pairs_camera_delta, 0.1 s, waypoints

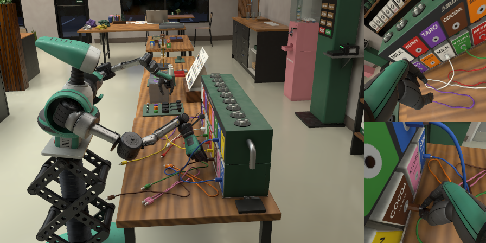R 114 181 1810, 56 70 43, -4 54 -84, 0, tips 15 38 124, 16 55 126, 6 44 67, -10 40 59, -21 39 53. L -88 -164 2149, 3 94 35, -98 10 -19, 13, tips 15 -27 124, 15 -67 125, 7 -43 74, -10 -41 66, -21 -39 60. Base. Camera 875, -2 -93 -36

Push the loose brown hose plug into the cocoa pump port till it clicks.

R: position x=+8 y=-5 z=+2 grip=+1 thumb thumb_x=+3 thumb_y=+22 thumb_z=-9 index index_x=+5 index_y=-24 index_z=-11 middle middle_x=+0 middle_y=+1 middle_z=-4 ring ring_x=+0 ring_y=+1 ring_z=-2 little little_x=+0 little_y=+1 little_z=-1 | L: position x=+1 y=+1 z=+1 rotation rx=-0.1 ry=-0.4 rz=-0.2 thumb thumb_x=+0 thumb_y=+1 thumb_z=+0 index index_x=+0 index_y=+0 index_z=+0 middle middle_x=+0 middle_y=+0 middle_z=+0 ring ring_x=+0 ring_y=+0 ring_z=+0 little little_x=+0 little_y=+0 little_z=+0 | base forward=+0 left=+0 turn_left=+0.0
